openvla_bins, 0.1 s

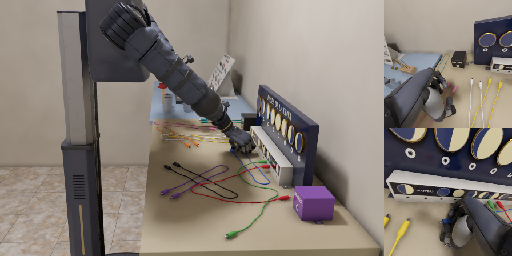R 209 99 1591, 11 80 59, 93 13 -35, 10, tips 18 29 106, 17 65 108, 6 44 74, -10 40 66, -21 39 60. L 36 -135 1772, 21 98 4, -72 19 -67, 12, tips 17 -28 106, 18 -66 108, 6 -43 74, -10 -40 66, -21 -39 60. Base. Camera 558, 2 -96 -30

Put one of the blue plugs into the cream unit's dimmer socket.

127 128 128 127 128 129 10 128 128 128 128 127 128 128 128 128 128 128 128 128 128 128 128 128 128 128 128 128 32 128 128 128 128 128 128 128 128 128 128 128 128 128 128 128 128 128 128
